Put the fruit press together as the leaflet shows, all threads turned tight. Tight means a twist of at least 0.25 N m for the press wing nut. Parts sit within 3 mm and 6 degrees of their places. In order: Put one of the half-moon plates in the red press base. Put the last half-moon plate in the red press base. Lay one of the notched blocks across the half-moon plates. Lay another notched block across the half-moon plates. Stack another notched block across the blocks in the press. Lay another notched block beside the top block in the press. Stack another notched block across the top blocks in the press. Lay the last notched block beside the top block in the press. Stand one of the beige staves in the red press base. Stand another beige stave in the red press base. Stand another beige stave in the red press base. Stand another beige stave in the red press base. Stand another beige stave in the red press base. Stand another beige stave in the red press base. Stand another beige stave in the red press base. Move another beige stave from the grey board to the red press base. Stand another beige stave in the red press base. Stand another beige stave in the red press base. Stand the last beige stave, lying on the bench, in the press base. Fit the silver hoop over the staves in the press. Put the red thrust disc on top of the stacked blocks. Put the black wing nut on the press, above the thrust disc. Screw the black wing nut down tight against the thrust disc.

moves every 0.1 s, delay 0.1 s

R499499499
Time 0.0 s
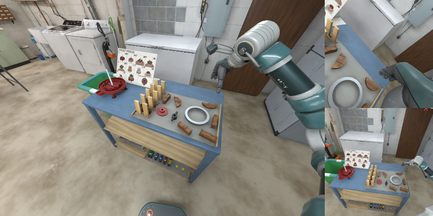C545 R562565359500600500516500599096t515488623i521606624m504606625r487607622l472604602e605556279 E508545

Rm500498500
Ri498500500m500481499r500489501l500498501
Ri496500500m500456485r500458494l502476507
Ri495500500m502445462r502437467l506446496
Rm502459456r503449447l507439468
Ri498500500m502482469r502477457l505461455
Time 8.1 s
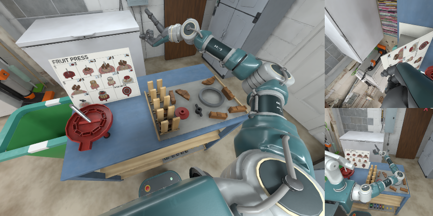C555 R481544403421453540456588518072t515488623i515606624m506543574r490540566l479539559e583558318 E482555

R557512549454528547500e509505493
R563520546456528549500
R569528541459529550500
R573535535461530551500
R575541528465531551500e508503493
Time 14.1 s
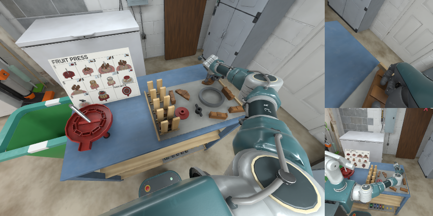C555 R590637412497600504587500550021t517521606i517572607m506543575r490540566l478539560e582565317 E482555

Rt500504501i500495501
hold
Rt500504501
Rt500504500i501495500
Ri501494499
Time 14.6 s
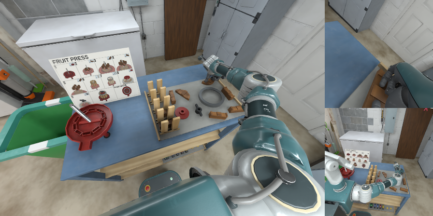C554 R590637413496600504587501550017t517524606i517568608m506543575r490540566l478539560e582566318 E482555

Rt500503500
Rt500504500i500500499
Rt500504500i500501500
Rt500505500
Rt500505500
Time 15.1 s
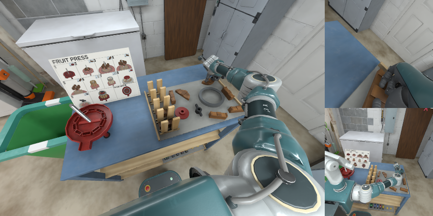C555 R590638413496600504587501550012t517527606i518566608m506543575r490540566l478539560e581566318 E482555

hold
Rt500503500
Rt500502499i500496499m500500499r500500499l501500499
Rt501505497i501493497m500500497r500500497l501500497
Rt501507496i502491496
Rm500500497r500500497l501500497
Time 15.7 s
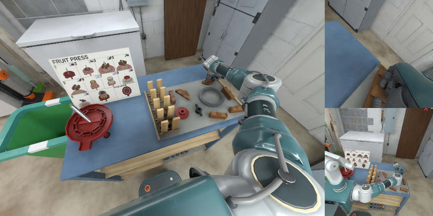C555 R590638413497600504587501550010t517530606i518565608m506543574r490540566l479539559e581566318 E482555

Rt500509497m500500497r500500497l501500498
Rm500500497r500500497l501500498
Rm500500497r500500497l500500498
hold
Rm500500497r500501497l500500498
R499497498
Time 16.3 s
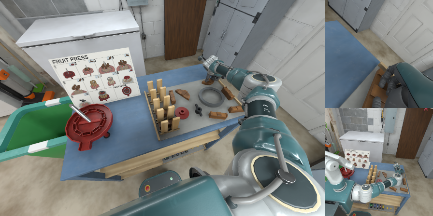C555 R590638413497600504587501550010t518529606i519565608m506544568r490540560l479540554e581566318 E482555

R499487498m500500497r500501498l500501498
R500473498
R500460498m500501498r500501498
R497450497501499500500e510479497
R493443496500497500500m500501498r499501499l500501499
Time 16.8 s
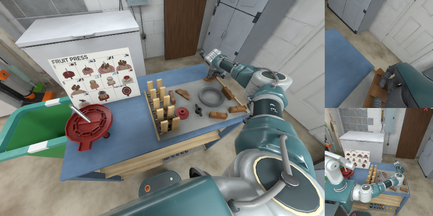C555 R590626412497600505587500550010t517530606i519565608m506544564r490541557l479541552e584562316 E482555

R483443492500493500500
R470450486500488500500
R456462480500482500500t501509496i500491496r500502499
R444476475499477500500
R437488473499473501500e511495490
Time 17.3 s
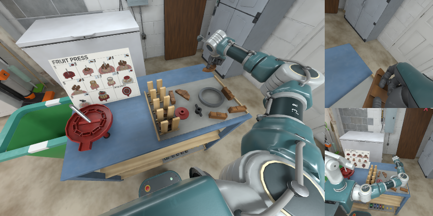C555 R576603406497600505575499567010t518530607i518565608m506545562r490543556l478542551e592553311 E482555

R434496471499472501500e506496495
R434499471499472501500
R433500471499472500500
R433500471500472500500
R433500471500472501500e494500506
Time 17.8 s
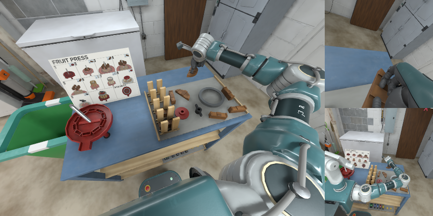C555 R542601393496600502535500594010t518530607i517565608m506545562r490543556l478542551e595552309 E482555

R434500471499473501500
R434499471499473501500
R434499471500472501500
R434499471500472501500e481500515
R434499471500472500500
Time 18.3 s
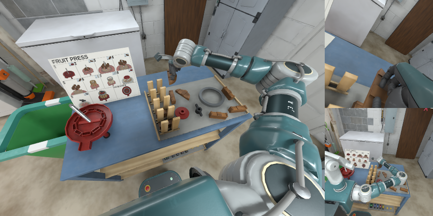C555 R509600379495600499487500599010t518530607i517565608m506545562r490543556l478542551e589552314 E482555

R434499471500473500500
R435499471499473501500
R435499471499473501500e466503518
R435499471500473501500e462499518
R434499471500473500500
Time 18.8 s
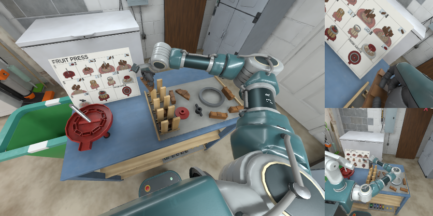C555 R476601365496600496442501581010t518530607i517565608m506545562r490543556l478542551e574554324 E482555

R434499471500472500500
R434498471500472501500
R435499471500473501500
R435499471500473501500e446503507
R435499471500473501500e442503503
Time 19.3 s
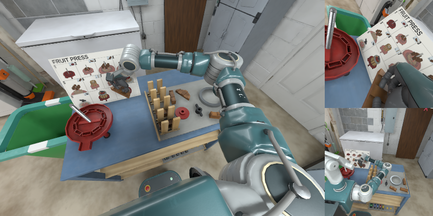C555 R442600351498600495410501544010t518530606i517565608m506545562r490543556l478542551e550554332 E482555

R435499471500473500500e436503499
R435501471500473500500
R435504471501473501500
R443513474501476501500
R456529479500481501500e449519480
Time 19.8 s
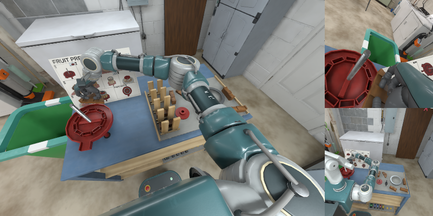C555 R409601337501600494400500498010t518530606i517565608m506545562r490543556l478542551e517557330 E482555

R473538486500488501500e465514485
R487537493501494501500e483513490
R497526498e494511495
R501513500e499507498
hold
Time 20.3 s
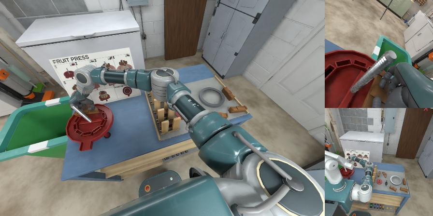C555 R399617333501600494402500482010t518530606i517565608m506545562r490543556l478542551e501564324 E482555

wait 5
R501500499
hold
hold
Rt500509496i502491496
R500500497500500499500
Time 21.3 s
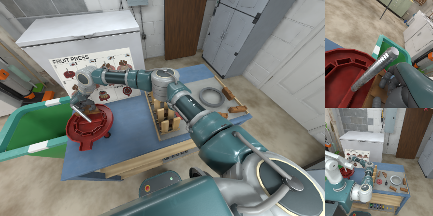C555 R399618333501600495402500483010t518530606i517565608m506545562r490543556l478542551e502565324 E482555

R502503490499499498500
R504507483498498497500
R504512486499498497500
R502514493
R500516498
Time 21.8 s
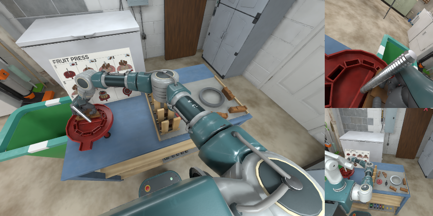C555 R401621329505600493402503481010t518530606i518565608m506545562r490543556l478542551e501566324 E482555

R500516499
R500511498
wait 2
R500500499t500504498i501495498
R500499499t500500501i500499500
Rt500499500i500501500
R500497499t500498500i500502500
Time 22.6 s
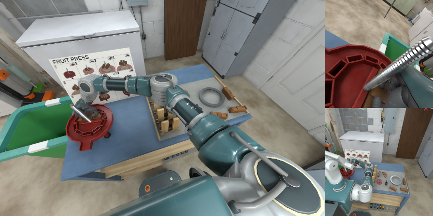C555 R400626329505600493402503481010t518529606i518565608m506545562r490543556l478542551e501569322 E482555

R500485499t500497500i500503500
R501471500t500500499i500501500m500500501e502482505
R504455501500501500500t499495500i499505500m500499505r500499502l501498503e506473508
R510447502500502500500t499494500i499505499m500498507r500498506l501498506e512471510
R524447508500505500500i499505500m500498508r500498504l500499504e527473514
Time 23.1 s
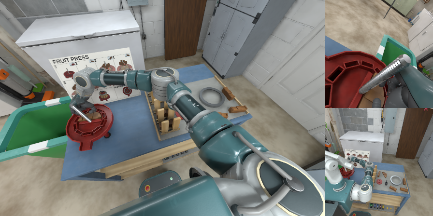C555 R401616329505600493402503481014t517527606i518568608m506544564r490543556l478541552e502562324 E482555

R539456514500508500500t500498500i499502500m500500506r500498506l500500502e543477517
R554473521500511500500m500501504r500499505l500500502e557485517
R564488523500513500500m500501503e567493514
R568498525499514500500r500500502e569497509
R568503525499514500500r500500501l500500502e567501503
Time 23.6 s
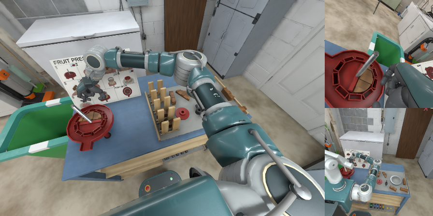C555 R422598337503600493400502496022t517521606i517572608m506544573r490540565l478539557e526553332 E482555

R567503525500513500500r500500501e566500497
R567506524500513500500e563502492
R567505525500513500500l501500501e562501487
R567505525500514500500e558501483
R567504525501514499500e556500479
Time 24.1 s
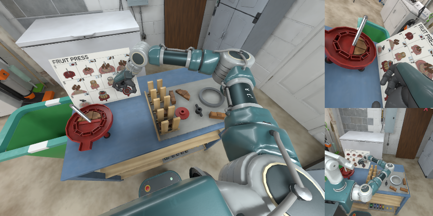C555 R457599350500600493402501520022t517521606i517572608m506544574r490540566l478539559e560552329 E482555

R566505524501514499500e552501476
R566504524500514500500e549502473
R566505525500513500500e544501472
R567505525500513500500
R567505525501514499500
